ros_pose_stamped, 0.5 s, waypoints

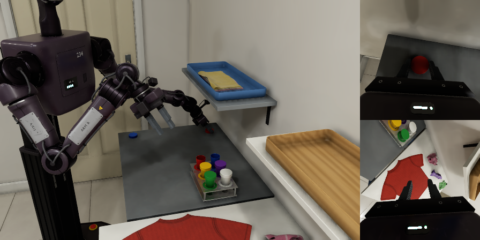R 539 -74 367, 59 2 -81, 81 3 59, 40. L 473 646 18, 44 39 -81, 65 -76 0, 48. Base. Camera 917 -860 797, -35 84 -42, 92 38 -1
right_pose: {position: {x: 0.5391, y: -0.0744, z: 0.3669}, orientation: {x: 0.660, y: 0.684, z: 0.223, w: 0.216}}
right_gripper: {position: 0.0404}
left_pose: {position: {x: 0.4733, y: 0.6457, z: 0.0183}, orientation: {x: -0.892, y: -0.330, z: -0.290, w: 0.109}}
left_gripper: {position: 0.0482}
base: {forward: 0.0000, left: 0.0000, turn_left: 0.000}

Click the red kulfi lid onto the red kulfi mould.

right_pose: {position: {x: 0.5389, y: -0.0742, z: 0.3670}, orientation: {x: 0.661, y: 0.683, z: 0.224, w: 0.216}}
left_pose: {position: {x: 0.4768, y: 0.6431, z: 0.0311}, orientation: {x: -0.891, y: -0.331, z: -0.291, w: 0.108}}
left_gripper: {position: 0.0423}
base: {forward: 0.0000, left: 0.0001, turn_left: 0.000}
